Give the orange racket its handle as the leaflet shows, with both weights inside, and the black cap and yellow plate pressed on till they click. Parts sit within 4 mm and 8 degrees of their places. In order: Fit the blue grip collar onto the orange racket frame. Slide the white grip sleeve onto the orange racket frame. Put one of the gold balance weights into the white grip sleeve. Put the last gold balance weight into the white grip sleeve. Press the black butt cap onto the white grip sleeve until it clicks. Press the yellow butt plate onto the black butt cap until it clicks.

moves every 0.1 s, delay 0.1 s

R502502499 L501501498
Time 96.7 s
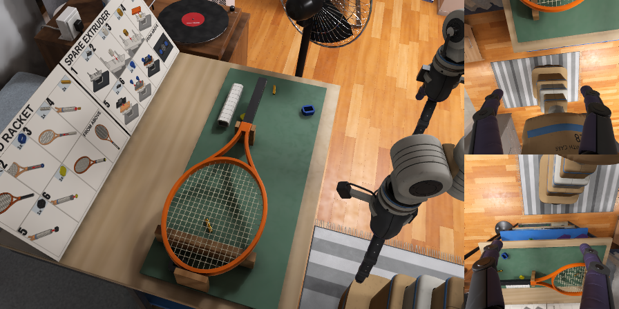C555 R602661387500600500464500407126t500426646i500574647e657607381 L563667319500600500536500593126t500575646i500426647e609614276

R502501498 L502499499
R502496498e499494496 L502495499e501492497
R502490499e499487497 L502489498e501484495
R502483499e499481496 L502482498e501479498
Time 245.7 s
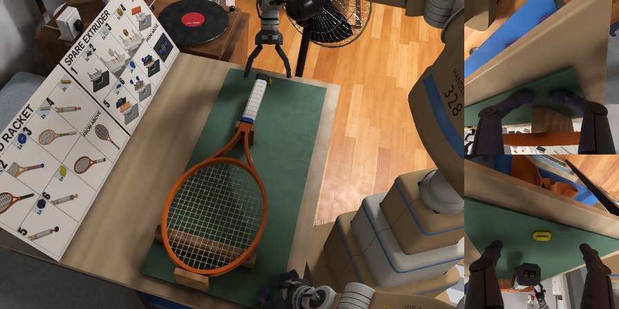C555 R531734498500585447600500501126t500426646i500573646e574647498 L524742319461582542427500431018t500518630i500483631e598653277

Rt500505500i500493500
R501502498t500513500i500488500 Li500499500
R501503498t500513500i500488500
R502503497t500510500i500489500
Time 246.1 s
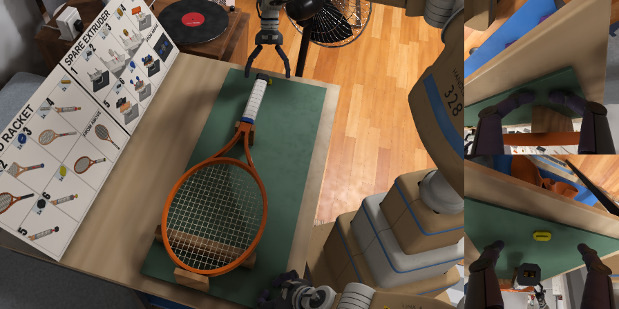C555 R531734498500585447600500500119t500431646i500567647e574648498 L524742319461582542427500431018t500517630i500483631e598653277

R502503497t500507500i500489500
Rt500505500i500489500
R501502498t500505500i500489500 Li500501500
R501503497t500506500i500489497
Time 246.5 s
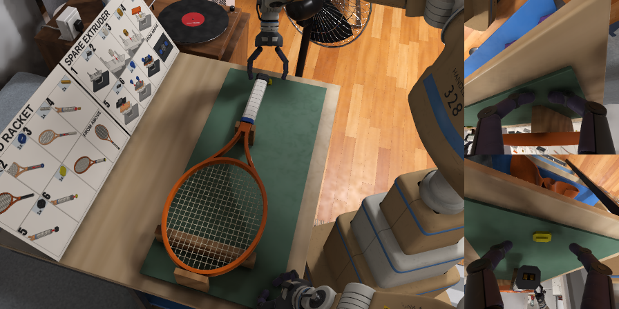C555 R531735497500585447600500500093t500443646i500553647e574648498 L524742319460582542427500431018t500517630i500482631e598653277

R502503497t500507500i500488493
R502503497t500508500i500487487 Lt500501500
R502503498t500508498i500488487
R501503497t500508494i500496493
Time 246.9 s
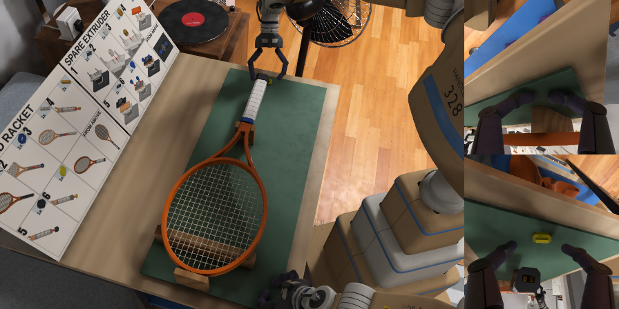C555 R532736496500585447600500500070t500451646i500538640e574649497 L524742319461582542427500431017t500517630i500483631e598653277

R501503497t500508492i500497496
Rt500510489i500498498 Lt500501501i500499500
R502502498t500511493i500497499
R502503498t500511499i500488495
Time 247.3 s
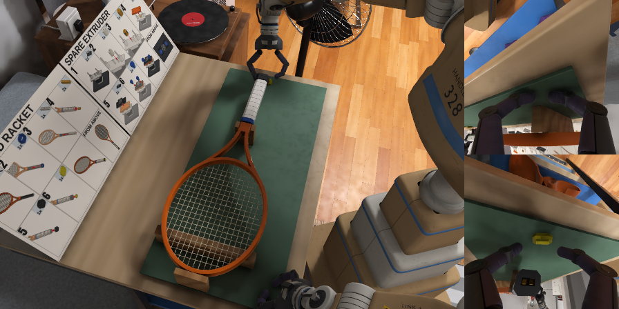C555 R531737496500585447600500501052t500463638i500531631e574649497 L524742319461582542427500431018t500518630i500484630e598653277

R502503498t500498501i500499500
R501503497t500498495i500502500
R501503497t500498494
R501503497t500502497i500501500
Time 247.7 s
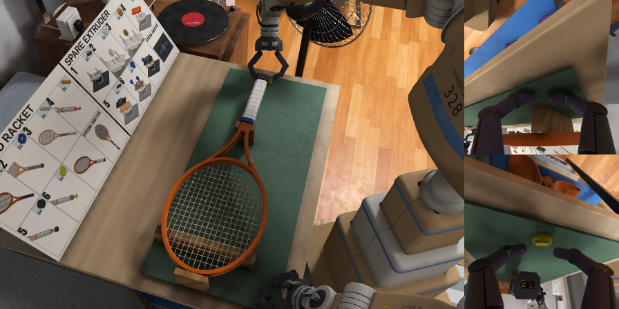C555 R532738495500585447600500501042t500468634i500527630e574650497 L524742319461582542427500431018t500518630i500483630e598653277

R502503498t500506500i500489496
R502505498t500500501i500501500
R502506499t500504498i500497499
R501507499t500498499i500506502
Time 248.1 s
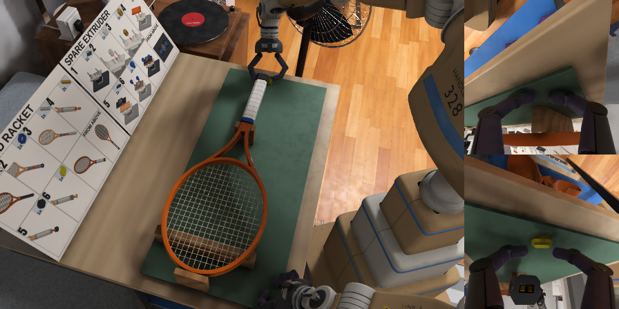C555 R532740495500585447600500501035t500472631i500523629e574651497 L524742319461582542427500431018t500518630i500483630e598653277

R501508499
hold
R502502499
Ri500502501
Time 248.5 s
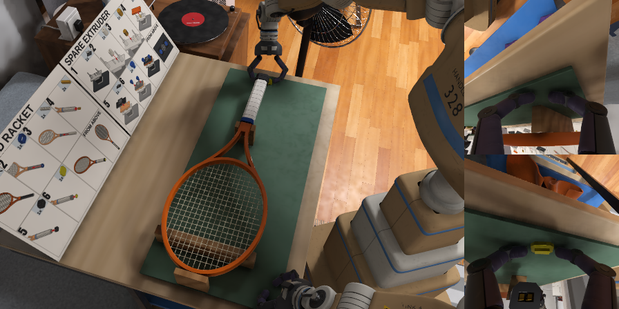C555 R531742494500585447600500501040t500471630i500528630e573654495 L524742319461582542427500431018t500518630i500483630e598653277

hold
Ri500503502
hold
Ri500504502
Rt500498501
Rt500505501i500497502
R502501500i500496501
hold
Rt500504500i500495500
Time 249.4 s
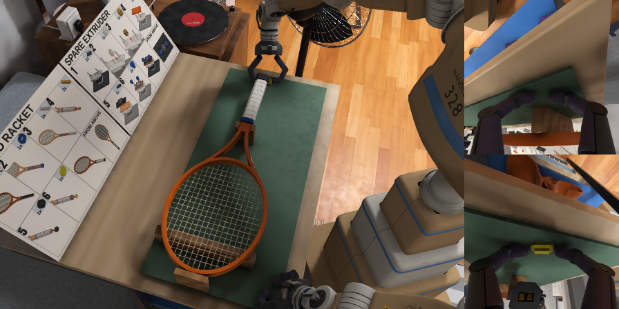C555 R532742495500585447600500501037t500473630i500527631e574653495 L524742319461582542427500431018t500518630i500483630e598653277

Ri500495500
Ri500495500 Lt500501501
Rt500497500i500495500 Lt500501502
Rt500499499i500497499
Rt500501499i500495498
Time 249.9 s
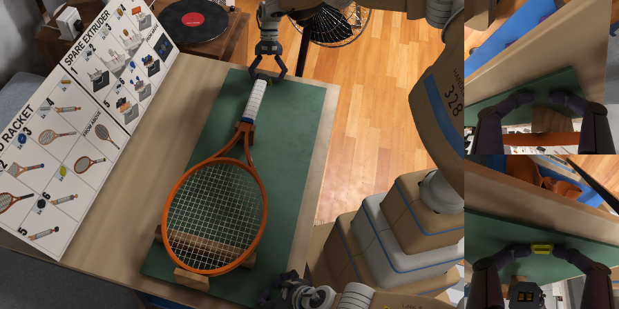C555 R532742495500585447600500501031t500476630i500523631e574653495 L524742319460582542427500431018t500517630i500483630e598653277

Lt500501501
Rt500504499i500495498
R501498499i500496499
R501495499
R502493499
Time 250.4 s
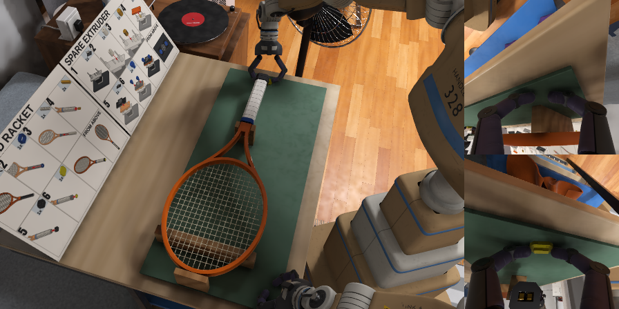C555 R531741495500585447600500501028t500477629i500521630e574653495 L524742319460582542427500431018t500517630i500483630e598653277

R502492499t500501500i500498500
R502492499
R501492499t500502499i500497499
hold
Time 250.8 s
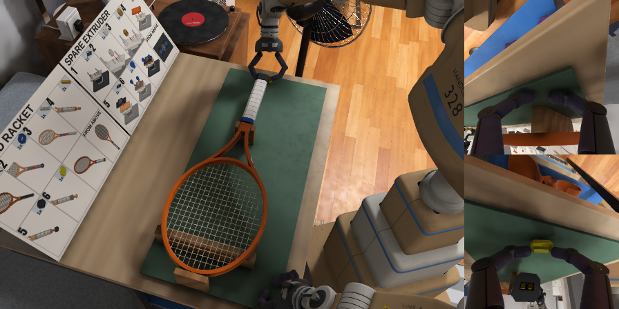C555 R532738495500585447600500500028t500477630i500521630e574650497 L524742319460582542427500431018t500517630i500483630e598653277

hold
hold
R501485497
R501468496
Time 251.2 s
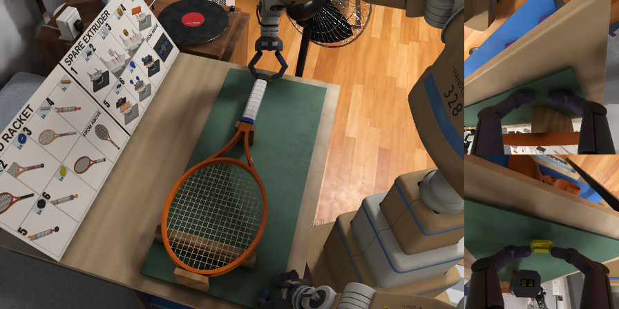C555 R532737495500585447600500500028t500477630i500521630e574649498 L524742319460582542427500431018t500517630i500483630e598653277

R502452494 Lt500502501
R502445490
R501449481i500496499
R500459471t500503499
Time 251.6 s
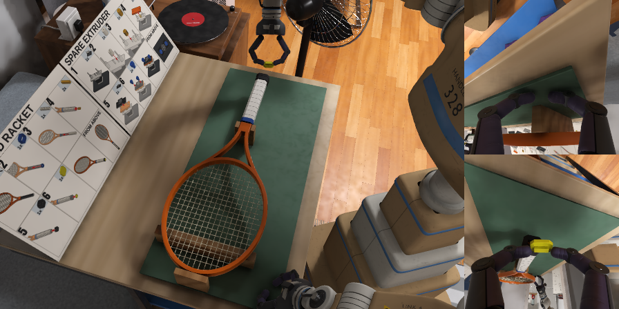C555 R531717492499585448600501500028t500477630i500521630e578636504 L525742319461582542427500431018t500518630i500483630e598653277

R499473458i500495498
R499485448t500504499i500494498
R498494442501498503500
R497498438502496507500
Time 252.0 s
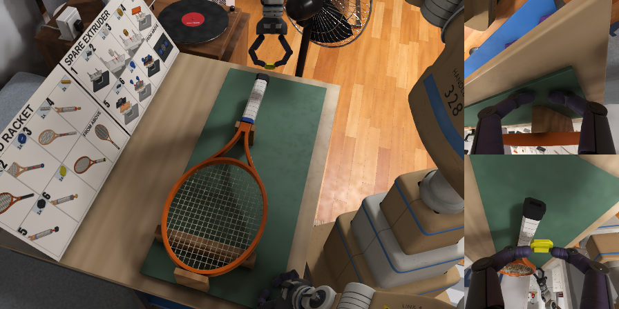C555 R530707474500585448600501501028t500477630i500521631e583631508 L524742319461582542427500431018t500518630i500483630e598653277

R497499441505492514500
R498500443508489521500
R499500445511486528500e498497500
R499500448512483533500
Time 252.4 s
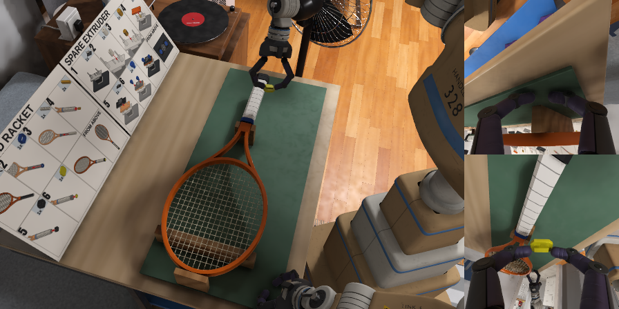C555 R528707451486589456596522514027t500477630i500521631e584631509 L524742319461582542427500431018t500518630i500483630e598653277

R499500447513481537500
R500501448514481538500 Lt500501501
R500501448515481538500
R500502449517482537500e465513468
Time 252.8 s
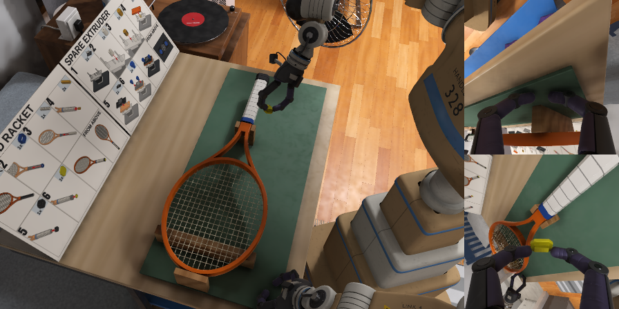C555 R527707429452580464566559545027t500477630i500521631e579632505 L524742319461582542427500431018t500518630i500483630e598653277

R500505451522484535500
R500509455526487533500
R500520465530490530500e463535425
R501533476533493529500e477550423
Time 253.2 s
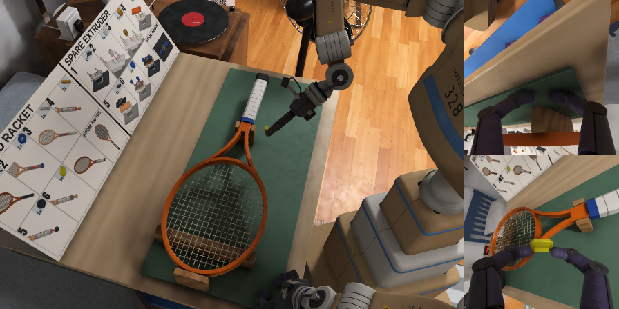C555 R525710410423559476520557579027t500477630i500521631e560643478 L524742319460582542427500431018t500517630i500483630e598653277

R502544485536495528500e492557428
R502552491537497527500
R503550495534498524500
R503543495527498520500
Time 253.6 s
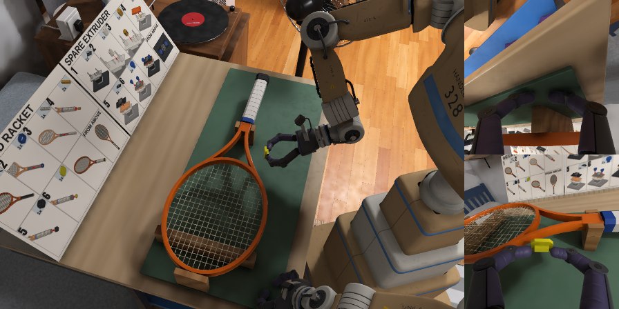C555 R525726405407537492501522598026t500478630i500520631e558660456 L524742319460582542427500431018t500517630i500483630e598653277

R503532498518499513500
R502521499508499506500
R501512501503500502500
Rt500503499i500496498
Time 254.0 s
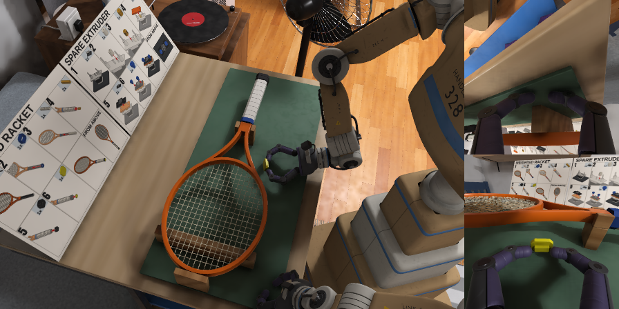C555 R526737404403522497497500600026t500478630i500520631e565673439 L524742319460582542427500431018t500517630i500483630e598653277

Rt500502499i500497498
hold
R500501500
Ri500497499
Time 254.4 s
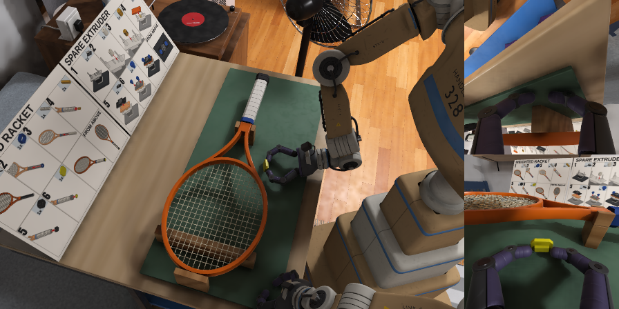C555 R526737405403522498497500600027t500477630i500521630e566674439 L524742319460582542427500431018t500517630i500483630e598653277

hold
R501503500
R501506501500500501500
R500507501500499502500
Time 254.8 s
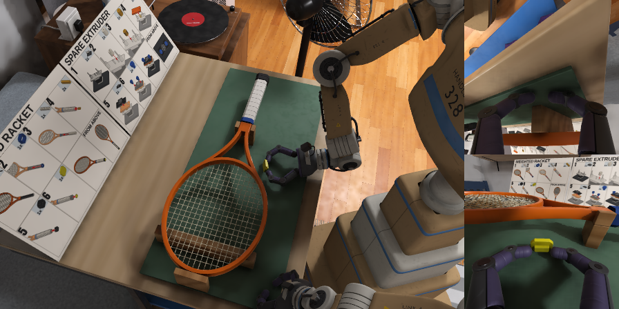C555 R525738405402522498497500600027t500477630i500521631e566674438 L524742319460582542427500431018t500517630i500483630e598653277

R500506501500499502500
R502504500
R504503500t500501499i500498499
Rt500501500i500499500 Lt500502501
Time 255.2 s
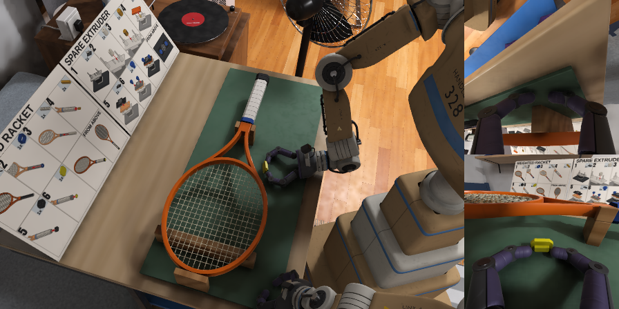C555 R526740405402520497497500600027t500477630i500521631e567675436 L524742319460582542427500431018t500517630i500483630e598653277

Rt500499500i500501500
Rt500497500i500503500
Rt500494500i500506500
Rt500492500i500509500
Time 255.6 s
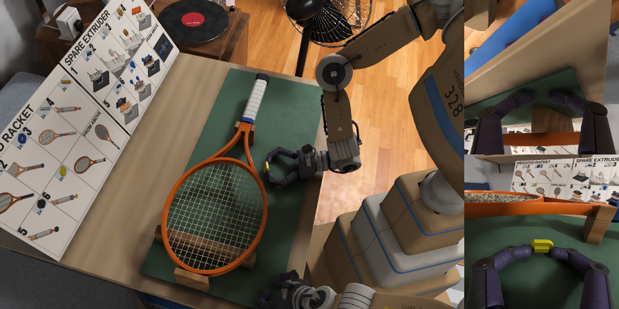C555 R526740405402520497497500600030t500475630i500522631e567675436 L524742319461582542427500431018t500518630i500483630e598653277

hold
hold
hold
hold
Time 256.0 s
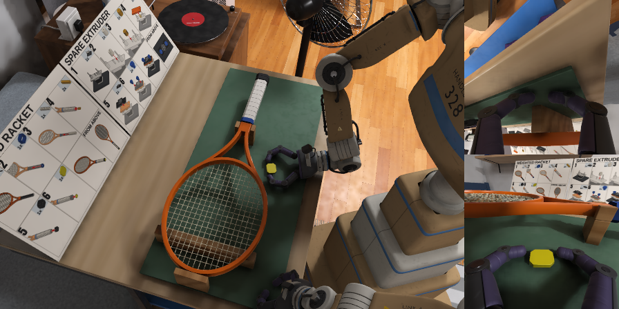C555 R526740405402520497497500600045t500468630i500530631e567675436 L524742319461582542427500431018t500518630i500483630e598653277

R501499500
R502493500
R503486501500500498500
R506486502500501493500
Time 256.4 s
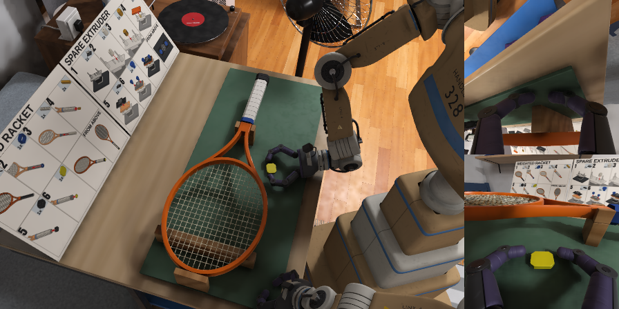C555 R526738405402521497497500600046t500468630i500531631e567675437 L524742319461582542427500431018t500518630i500483630e598653277

R509489501500501487500
R512492500500500484500
R513492500500499483500
R514493500500499483500
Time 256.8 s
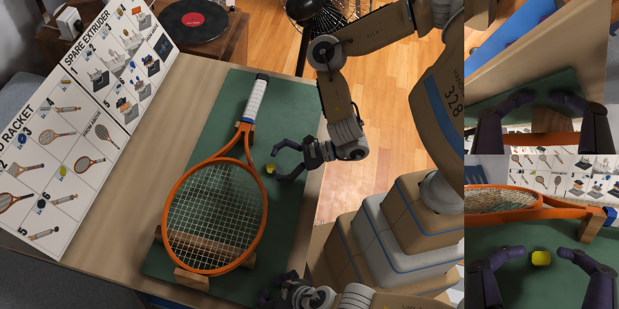C555 R531733405408539498497500600046t500468630i500531631e564672449 L524742319461582542427500431018t500518630i500483630e598653277

R513493500500500483500
R508495500500500489500
R504498501500499495500
hold
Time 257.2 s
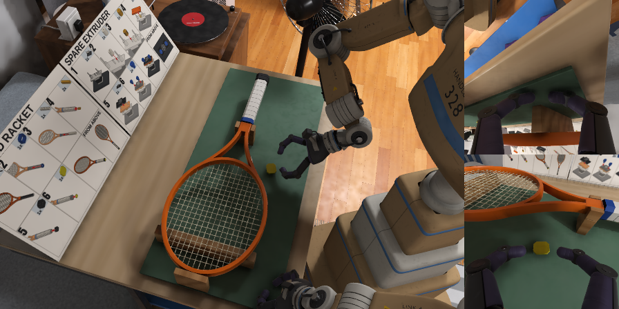C555 R535731405418557498497500600046t500468630i500531631e568676462 L525742319460582542427500431019t500518630i500483630e598653277

hold
Lt500501502
hold
hold
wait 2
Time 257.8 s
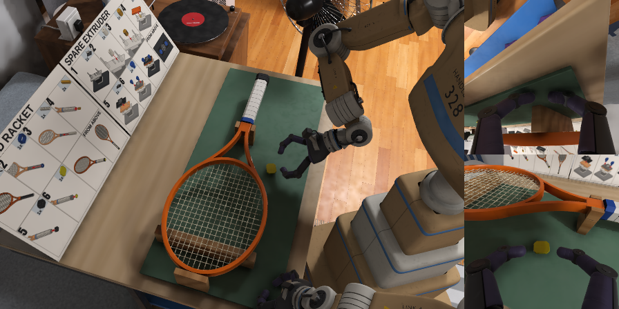C555 R535731405418557497497500600046t500468630i500531631e568676463 L524742319460582542427500431018t500517630i500483630e598653277

R501502501 Lt500501501
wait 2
Lt500502501
hold
Ri500501500
Rt500495505i500506505
Rt500484513i500519513
Rt500469516i500533516
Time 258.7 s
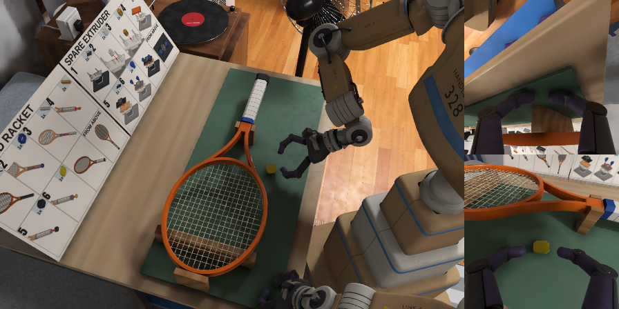C555 R535731405418557497497500600048t500467631i500532632e568676463 L524742319460582542427500431018t500517630i500483630e598653277

Rt500468511i500535510
Rt500477503 Lt500502500
Rt500486499i500511499
Ri500504500
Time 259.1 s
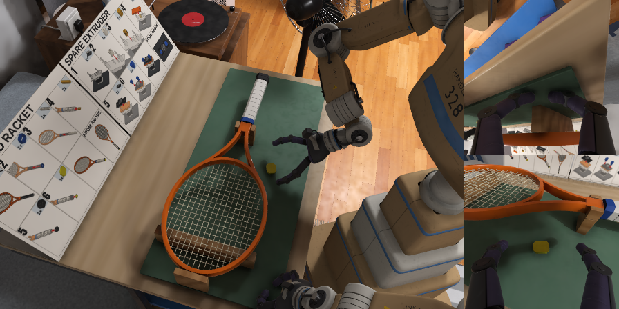C555 R535731405418557497497500600122t500432647i500570647e568676463 L524742319460582542427500431018t500518630i500483630e598653277

Lt500501501
Rt500505500i500493500
R501502501t500513500i500487500
R500503501t500512500 Lt500500501i500501501
Rt500510500i500490500
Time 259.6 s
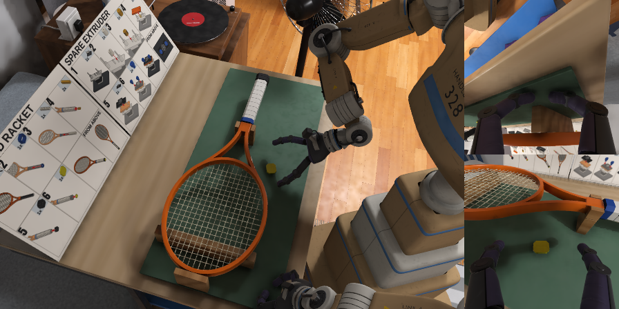C555 R535731405418557497497500600119t500431646i500567647e568676463 L524742319461582542427500431019t500518630i500483630e598653277

R500503500t500507500i500489500
R501503500500499500500i500489500
Rt500505500i500489500
R500502500t500506500i500489500 Li500500499
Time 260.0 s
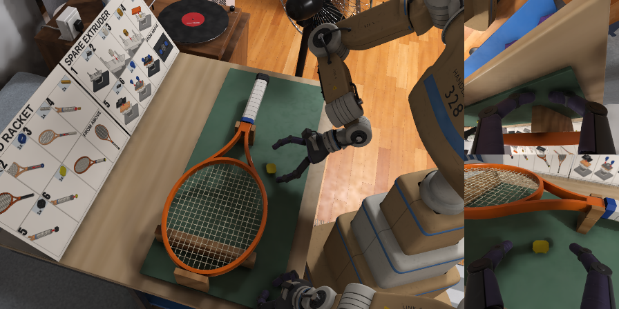C555 R535732405418557497496500600094t500443646i500554647e568675463 L525742319461582542427500431019t500518630i500483631e598653277

R500503500t500507500i500489500
R500503500500499500500t500508500i500489500
Rt500508500i500488500
R501503501t500508500i500489500
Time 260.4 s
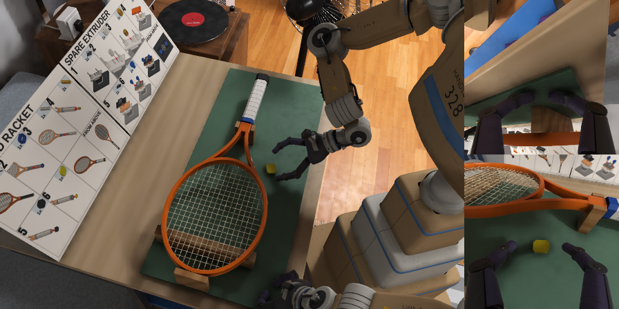C555 R535732405418557496495500600074t500451646i500541647e567674462 L524742319460582542427500431018t500518630i500483630e598653277

Rt500508500i500495500
R500503500500499500500t500508500i500496500 Lt500499500i500500501
Rt500511500 Lt500499500
R500503500t500506499i500487497 Lt500499500
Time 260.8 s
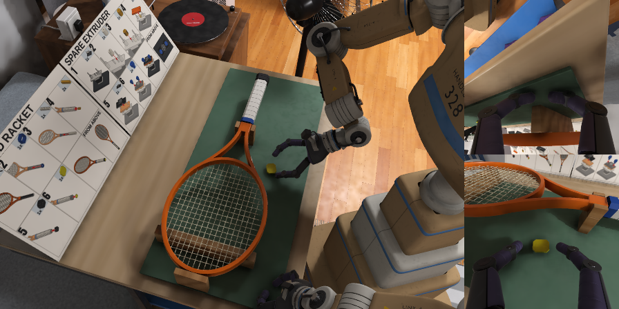C555 R535733405418557495494500600055t500461646i500532647e566673462 L524742319460582542427500431018t500518630i500483630e598653277

Rt500504500i500499500 Lt500501500
Rt500508498i500490497 Lt500501500
Rt500502500i500505501
hold
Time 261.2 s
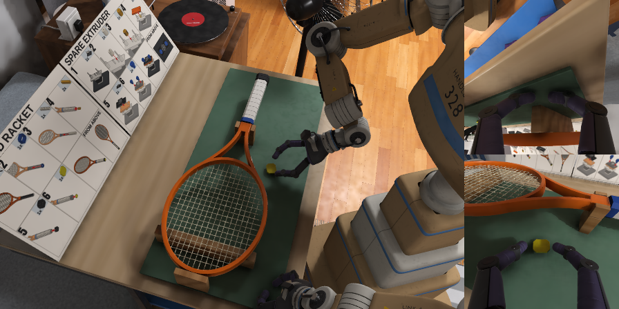C555 R535733405418558495494500600040t500469646i500526646e566672461 L524742319461582542427500431018t500518630i500483631e598653277

hold
Li500499500
hold
Lt500500501
hold
